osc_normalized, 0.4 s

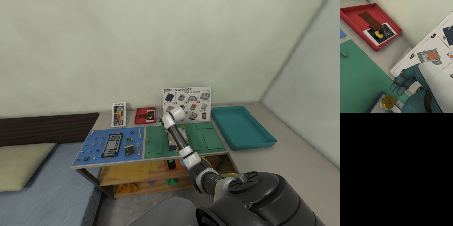R 549 -340 86, 0 0 -100, 97 -24 0, 32, tips 15 23 124, 24 70 125, 6 70 125, -10 41 66, -22 39 60. Base. Head -32 40. Camera 72 -49 695, 64 -40 -65, -52 -85 1

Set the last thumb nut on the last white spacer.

[0.049, 0.330, -0.042, -0.004, -0.008, 0.292, 0.34, 0.000, 0.000, 0.000, 0.000, 0.000, 0.000, 0.000, 0.000, 0.000, 0.000, 0.000, 0.000, 0.000, 0.000, 0.000, 0.000, 0.000, 0.000, 0.000, 0.000]
